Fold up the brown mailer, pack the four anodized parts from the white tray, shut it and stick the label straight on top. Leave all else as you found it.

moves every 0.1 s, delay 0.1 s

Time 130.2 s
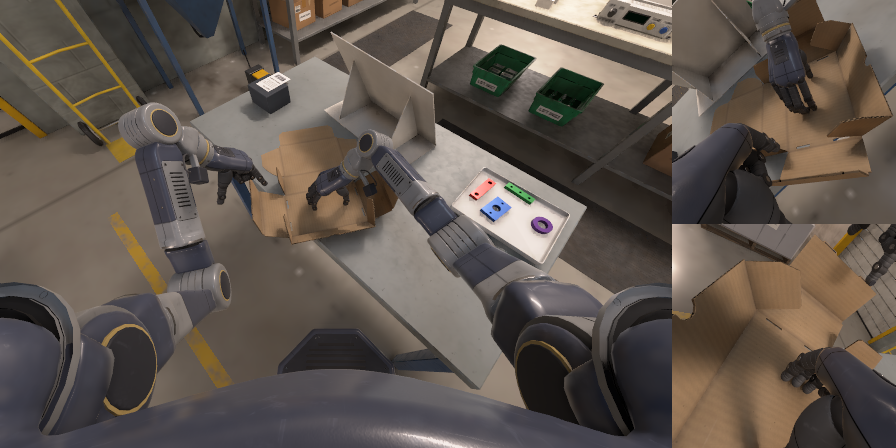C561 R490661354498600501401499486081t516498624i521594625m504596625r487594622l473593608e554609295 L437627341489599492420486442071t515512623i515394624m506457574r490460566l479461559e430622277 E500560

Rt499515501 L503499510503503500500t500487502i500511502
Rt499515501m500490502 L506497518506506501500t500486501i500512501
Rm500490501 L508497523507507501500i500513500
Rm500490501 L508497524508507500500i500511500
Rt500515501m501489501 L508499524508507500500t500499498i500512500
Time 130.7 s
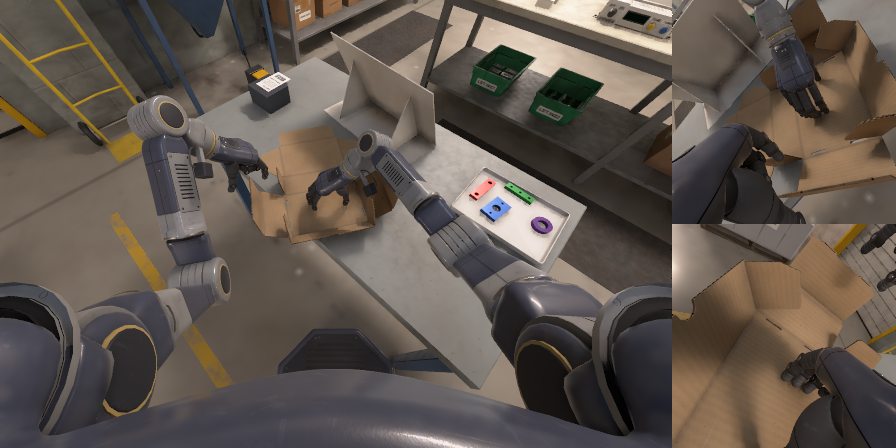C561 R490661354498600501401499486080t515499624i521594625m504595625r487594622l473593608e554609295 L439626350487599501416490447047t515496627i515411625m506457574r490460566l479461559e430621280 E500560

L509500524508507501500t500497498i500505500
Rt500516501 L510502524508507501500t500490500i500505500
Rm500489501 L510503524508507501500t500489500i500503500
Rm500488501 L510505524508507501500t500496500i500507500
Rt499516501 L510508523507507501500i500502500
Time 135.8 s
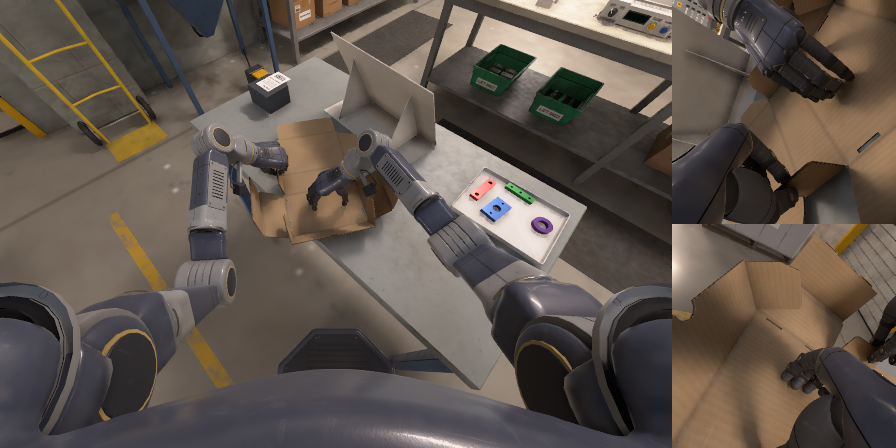C561 R490660353499600501401499486075t515502625i521594625m504591625r487594622l473593608e554609294 L451647373490593536403500474000t515460624i517448625m507457568r490460560l479460555e433621279 E500560

Rt501503500m500501501 L506493486
Rm499502501 L507493484m500500497r500499498l500499498
Rt501502500 L507495483
Rm498502502 L507497483
L506499482t503479491i504522489m500499498r499499499l500499499
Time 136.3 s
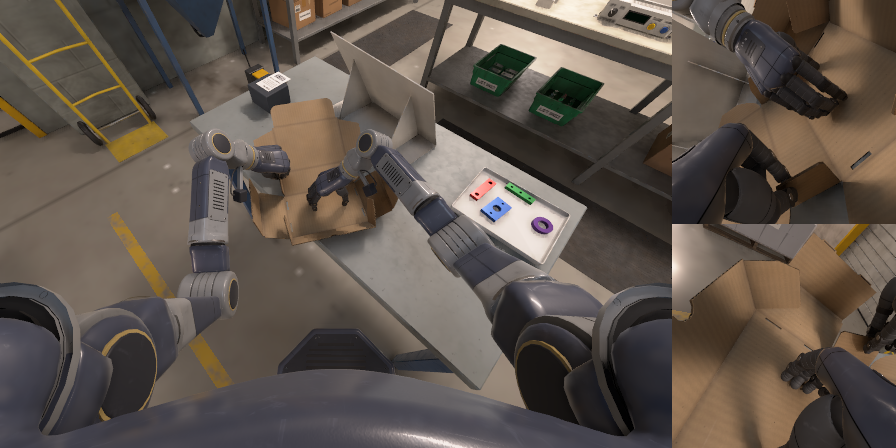C561 R490661353499600501401500485076t515502625i521594625m505592625r487594622l473593608e554609294 L453645367490592537403500474000t515460624i517447625m507456565r490459558l479459552e434624275 E500560

Rt502501500m498503502 L506501482
L506503482
L507505482r500499499
Rm498504501 L507508482
L506509483
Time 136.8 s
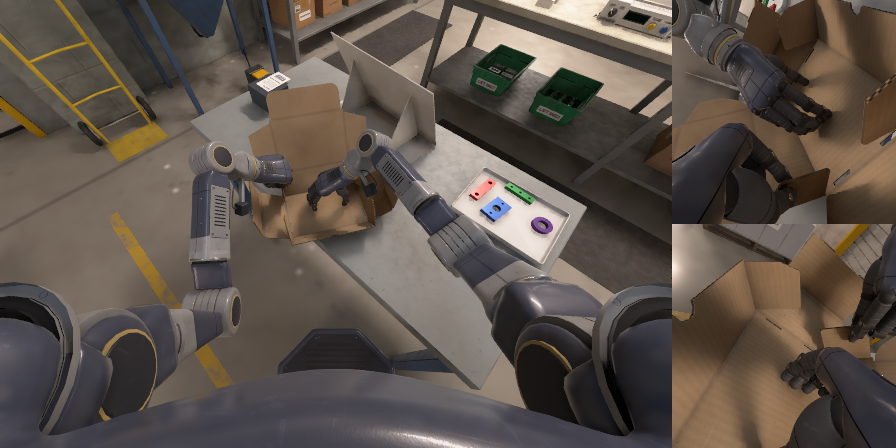C561 R490661353499600501401499485076t515502624i521594625m505592625r487594622l473593608e554609294 L456645359490592537403500474000t514460624i517448625m507455563r490458557l478458551e436627268 E500560

L505511484
Rm498505502 L505512486
L504513488
L503512490
L502509494t505479492i504522490r500499499
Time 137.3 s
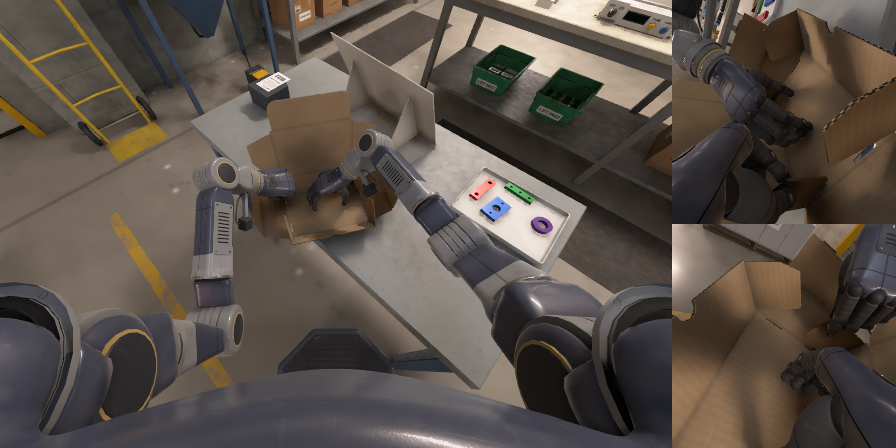C561 R490661354499600501401499485075t515502624i521594625m504592625r487594622l473593608e554609295 L458649352490592537403500474000t514460624i517448625m507455563r490458556l478458551e437630260 E500560

Rm498506501 L502506497
hold
Rt503501501
hold
R502510497m497506501
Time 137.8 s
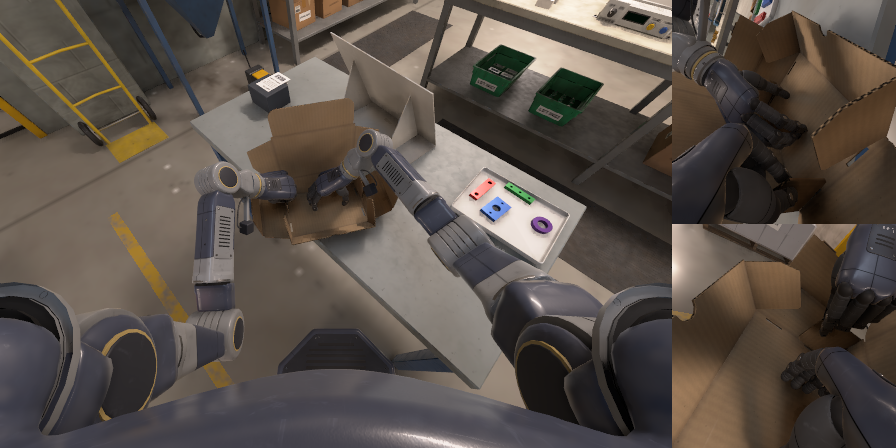C561 R490661354499600501401499485075t515503624i521593625m504592625r487594622l473593608e554609295 L458650351490592537403500474000t514460624i516448626m507455563r490457556l478458551e437630259 E500560

R502502497t504500501m497507501 L500503500
R502498493499502500500t504499500 L500502500
R502498485500504501500t501498500
R502498478500505502500t498498499m500501500
R503498476500505503500t497498499m502496499
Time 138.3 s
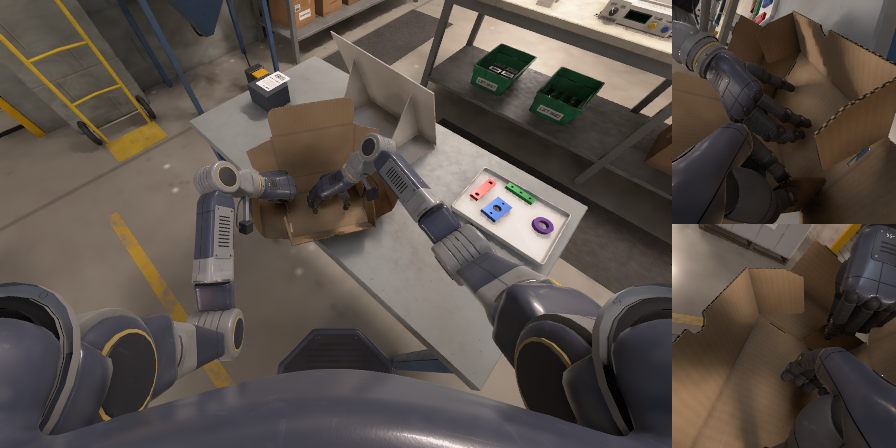C561 R492660347498600500401498490080t517502625i521594625m501599626r487594622l473593608e557614288 L458650350490593536403500474000t515460624i516448626m507455563r490457556l478458551e438630258 E500560

R503499477499505503500m503495499
R503500478499505503500m502496499
R505500480500505502500m501498500 L503503499
R509499484500504501500 L509503499500502500500
R513500489499504500500 L514503499500504500500
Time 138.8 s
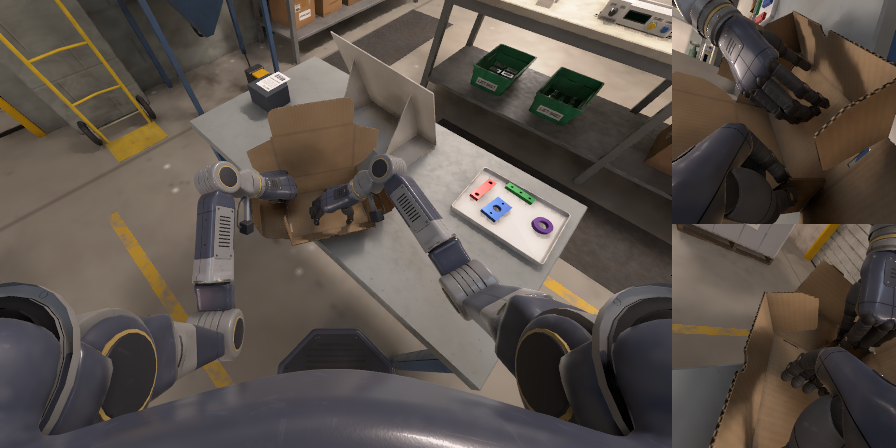C561 R493659337493600500400493498078t515500624i521594625m504594625r487594622l473593608e560622277 L459650350490593537403500474000t515460624i516448626m507455563r490457556l478458551e438630258 E500560

R515500492499505500500 L517502499499506500500
R516500493500505500500 L519502500499506500500
R516500493500505500500 L521503499499506500500
R517500492500506500500 L522503499499506500500
R518500492500506500500 L523503499500507500500
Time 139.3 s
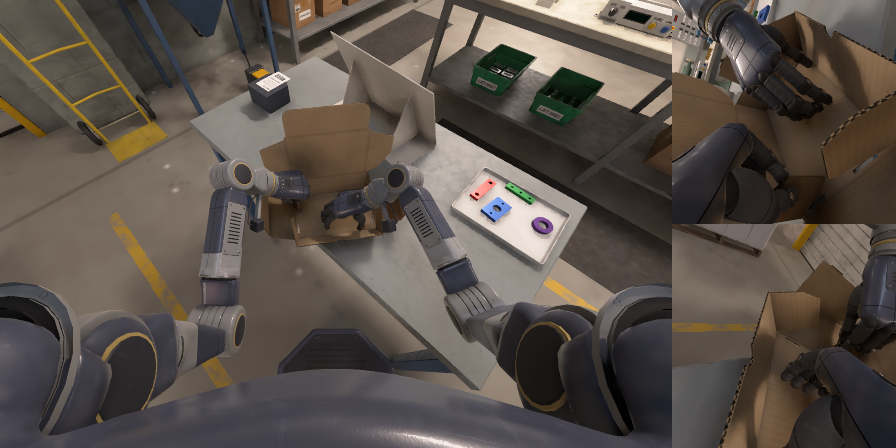C561 R502659333493600500401493508078t515501624i521593625m504594625r487594622l473593608e562626267 L468650350494593537401500484000t516460624i516447626m507455563r490457556l478458551e438630260 E500560

R518500493500506500500 L524503499500507500500
R518500494500506500500 L523503499499507500500
R517500493500506500500 L522502499499507500500
R516500494500505499500 L521502499499506500500
R514500494500505499500 L519503499500505500500
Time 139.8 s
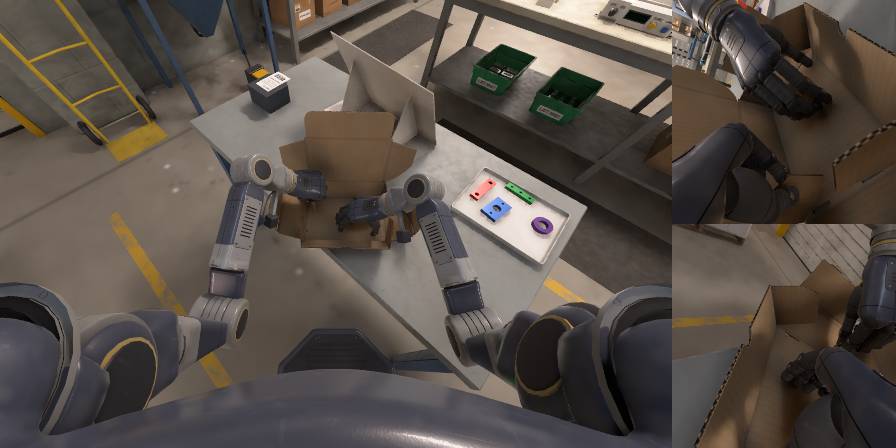C561 R511659329493600502402492519078t515501624i521594625m504594625r487594622l473593608e561629257 L480650351498593538400500496000t516460624i516447626m507455563r490457556l478458551e439629264 E500560

R513500495500504500500 L517504499500505499500
R509500496499503500500 L512504499499504499500
L506504499499502500500
hold
hold
